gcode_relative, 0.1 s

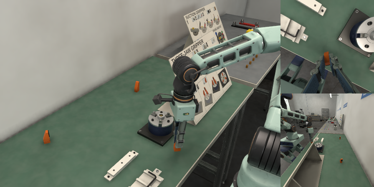R 320 -26 924, 0 0 -100, 70 -71 0, 15. Base. Camera -5 614 1573, 51 -67 -54, -79 -61 0

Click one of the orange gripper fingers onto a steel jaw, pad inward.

G91 G1 X16.4 Y-8.5 Z13.8 A0.1 B0.0 C-5.2 S0.2
